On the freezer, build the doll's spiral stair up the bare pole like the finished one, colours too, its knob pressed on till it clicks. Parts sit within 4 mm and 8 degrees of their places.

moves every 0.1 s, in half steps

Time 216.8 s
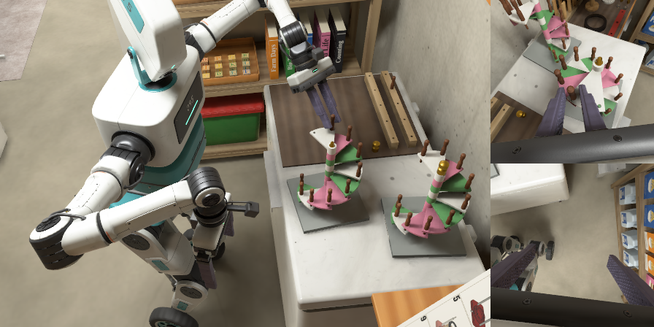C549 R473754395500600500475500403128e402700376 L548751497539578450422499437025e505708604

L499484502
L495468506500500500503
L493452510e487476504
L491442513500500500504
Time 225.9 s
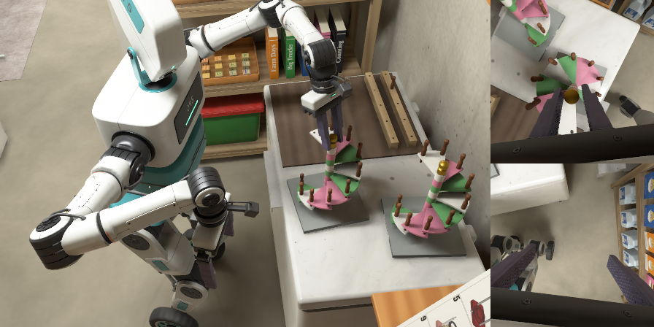C549 R473753395500600500475500403128e402700376 L546750477515597481422500437034e512697560

L500500500
L500490500
L500478500
L498464501
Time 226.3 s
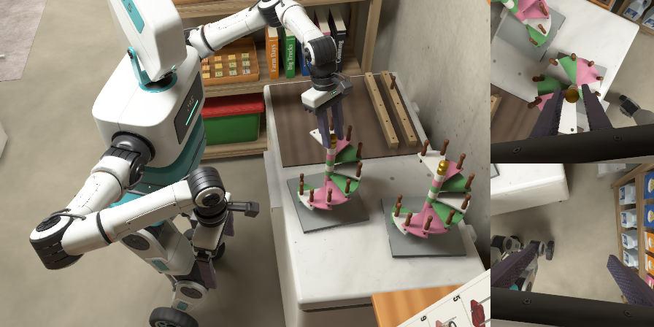C549 R473753395500600500475500403128e402700376 L546747477515597481422500437034e512696560

L497456503
L497462503
L499474502
L501488502
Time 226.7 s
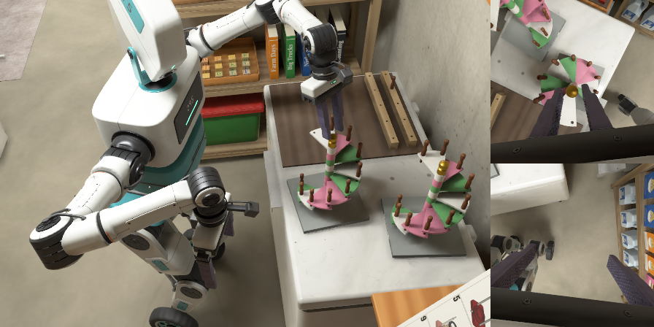C549 R473753395500600500475500403128e402700376 L545739478515597481422500438034e510693559

hold
L500500500
L500500500500500500474
hold
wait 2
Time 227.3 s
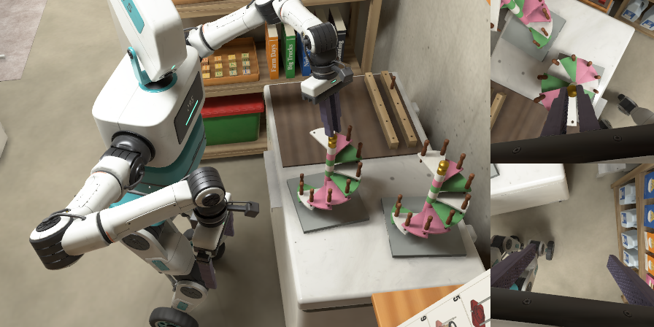C549 R473753395500600500475500403128e402700376 L545739478515597481422500438007e510693559

hold
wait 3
L500506500
L500512500
L500518500
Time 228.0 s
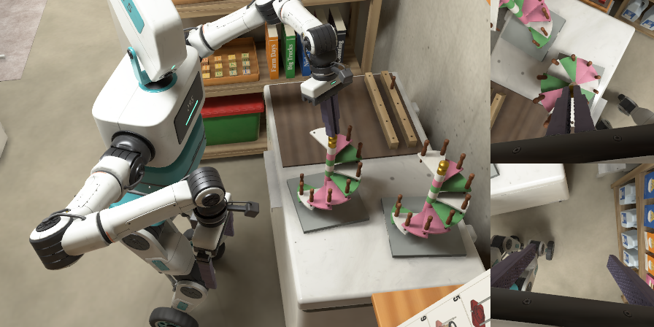C549 R473754395500600500475500403128e402700376 L545740478515597481422500438007e510693559

L500518500
L500520500
L500528500
L500534500
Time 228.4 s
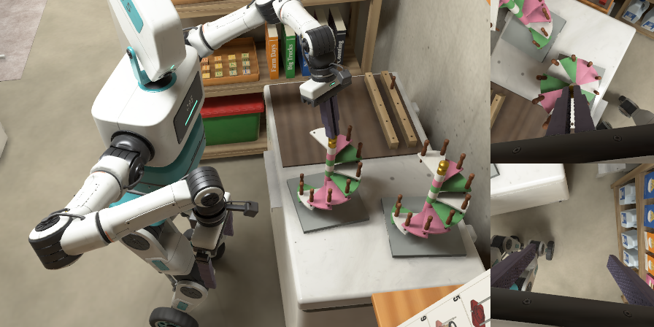C549 R473753395500600500475500403128e402700376 L545741478516597480422500437007e511694560

L500538500
L502538499
hold
hold
L502524499
